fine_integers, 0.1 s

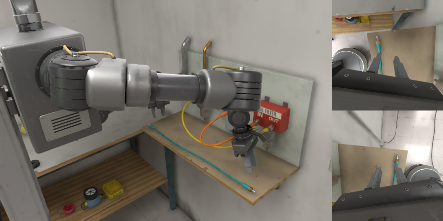R 591 -324 84, 12 -25 -96, -93 -36 -3, 35. L 561 244 90, 13 27 -96, 95 -30 4, 35. Camera -71 -828 720, 48 76 -44, 82 -56 -7
59124,-32438,8440,24598,-16908,3689,3519,56141,24426,8955,-23900,-17728,-3944,3516

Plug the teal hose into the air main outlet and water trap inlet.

57756,-32327,6219,22979,-18794,3611,3519,54987,25579,6438,-22208,-19522,-3731,3516
